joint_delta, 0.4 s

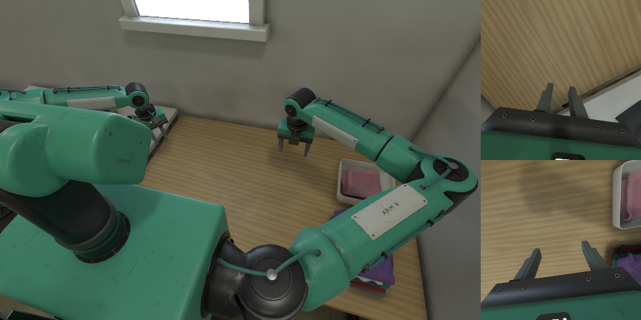R joints 90 48 -91 106 86 -87 59, 579 -235 206, 5 -1 -100, -2 -100 1, 75. L joints 99 57 -109 108 96 -72 -85, 552 284 163, -1 -12 -99, -72 69 -8, 28. Torso joints 627. Base. Camera -28 -255 871, 60 22 -77, 28 -96 -5

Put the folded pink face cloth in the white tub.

R505457514576505478611505 B500500500
